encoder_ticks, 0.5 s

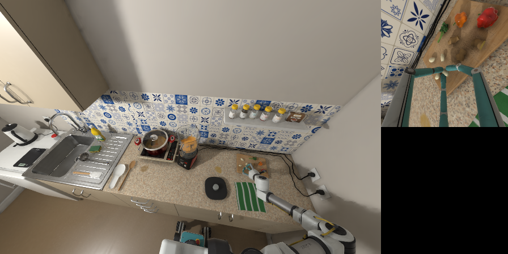R joints 79 72 -122 103 5 -26 -87, 639 -406 949, 71 4 -71, -71 -5 -71, 11, tips 0 -10 197, 12 4 198, -12 4 198. Torso joints 507. Base. Camera 54 1 2033, 67 11 -73, 16 -99 -1
2942,2863,655,3218,2101,1752,1055,11,0,-10,197,12,4,198,-12,4,198,507,0,0,2048

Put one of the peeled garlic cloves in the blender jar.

2978,2874,640,3247,2141,1737,1018,0,0,-10,197,5,3,196,-5,3,196,507,0,0,2048
